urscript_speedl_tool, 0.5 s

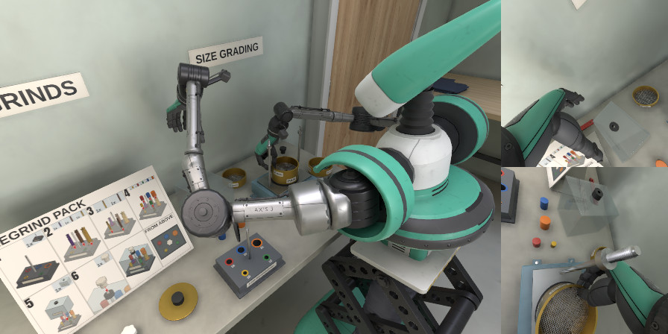R 48 591 861, 29 96 2, -96 29 0, 0, tips 15 39 125, 23 54 125, 6 53 125, -10 42 56, -22 42 51. L -199 370 741, 0 100 0, 63 0 -78, 96, tips 15 12 123, 21 -106 124, 4 -106 125, -13 -107 122, -28 -104 102. Base. Camera 712, -3 56 83, 100 5 0

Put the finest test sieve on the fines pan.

speedl(in_tool([-0.003, -0.026, -0.064, 0.00, 0.01, 0.04]), a=5) # right
rq_move(231) # right
set_thumb([0.000, -0.026, 0.003]) # right
set_index([0.001, 0.017, 0.001]) # right
set_middle([0.000, 0.020, 0.002]) # right
set_ring([0.000, 0.000, 0.000]) # right
set_little([-0.001, 0.000, 0.002]) # right
speedl(in_tool([0.000, 0.000, 0.000, 0.00, 0.00, 0.00]), a=5) # left
rq_move(0) # left
set_thumb([0.000, 0.000, 0.000]) # left
set_index([0.000, 0.000, 0.000]) # left
set_middle([0.000, 0.000, 0.000]) # left
set_ring([0.000, 0.000, 0.000]) # left
set_little([0.000, 0.000, 0.000]) # left
set_base([0.000, 0.000, 0.000])
